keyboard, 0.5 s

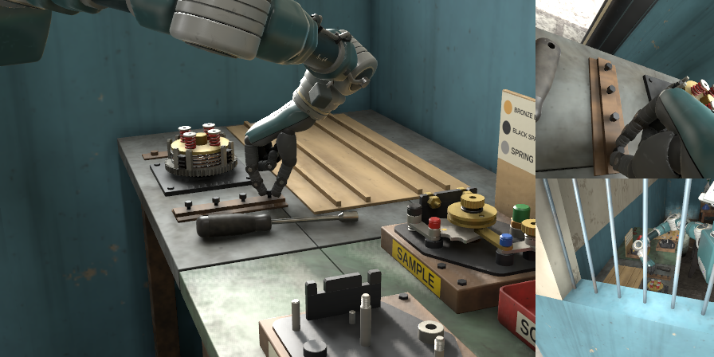R -10 390 1083, -4 100 1, -98 -5 21, 0, tips 15 37 124, 16 57 125, 6 44 68, -9 40 60, -21 40 55. Base. Camera 411, -1 33 94, 100 3 0

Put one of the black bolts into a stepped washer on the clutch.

> a14 r41 w24 q4 middle 0 0 -3 ring -1 1 -2 little -1 1 -3
